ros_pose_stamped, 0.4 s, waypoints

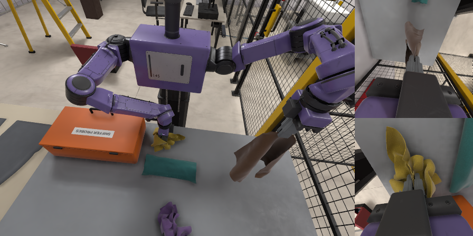R 288 7 882, -1 0 -100, 100 -1 -1, 8. L 454 392 1279, -1 0 -100, -100 1 1, 2. Base. Camera 754 105 1657, -62 -5 -78, -13 99 4
right_pose: {position: {x: 0.2875, y: 0.0074, z: 0.8819}, orientation: {x: -0.710, y: -0.704, z: 0.001, w: 0.002}}
right_gripper: {position: 0.0081}
left_pose: {position: {x: 0.4539, y: 0.3921, z: 1.2789}, orientation: {x: 0.703, y: -0.711, z: -0.004, w: 0.003}}
left_gripper: {position: 0.0025}
base: {forward: 0.0000, left: 0.0000, turn_left: 0.000}

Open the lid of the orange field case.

right_pose: {position: {x: 0.2877, y: 0.0075, z: 0.8828}, orientation: {x: -0.709, y: -0.705, z: 0.001, w: 0.002}}
right_gripper: {position: 0.0332}
left_pose: {position: {x: 0.4539, y: 0.3921, z: 1.2790}, orientation: {x: 0.703, y: -0.711, z: -0.004, w: 0.003}}
left_gripper: {position: 0.0000}
